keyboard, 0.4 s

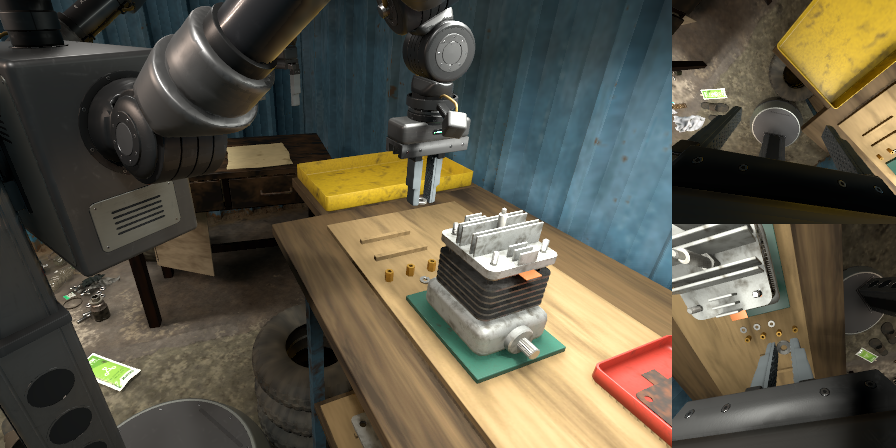R 133 255 560, 0 100 0, -93 0 -36, 18. L -148 195 1024, 0 100 0, 80 0 -61, 110. Camera 1297, 0 48 88, 100 0 0

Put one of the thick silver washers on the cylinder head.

R> d40 r7 s75 x18
